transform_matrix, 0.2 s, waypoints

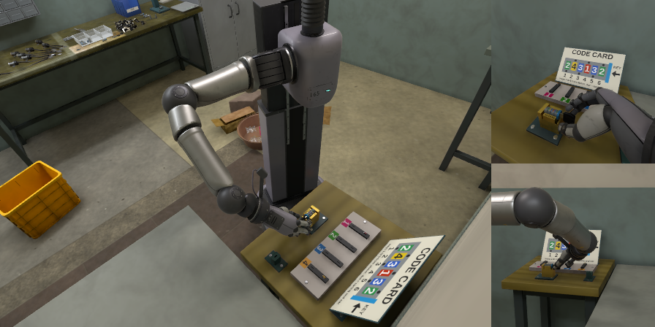R 454 -215 49, -24 66 -71, 93 38 4, 22, tips 12 22 105, 19 56 105, 5 57 105, -8 34 55. Base. Camera 847 -413 695, -70 13 -70, 29 95 -11
matrix: -0.292 0.925 -0.242 0.454 0.650 0.378 0.659 -0.215 0.701 0.035 -0.712 0.049; gripper: 0.022; thumb: 0.012 0.022 0.105; index: 0.019 0.056 0.105; middle: 0.005 0.057 0.105; ring: -0.008 0.034 0.055
base: 0.000 0.000 0.000

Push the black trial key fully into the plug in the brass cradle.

matrix: -0.292 0.925 -0.242 0.456 0.650 0.377 0.659 -0.220 0.701 0.035 -0.712 0.055; thumb: 0.013 0.022 0.105; index: 0.019 0.057 0.105; ring: -0.008 0.034 0.056
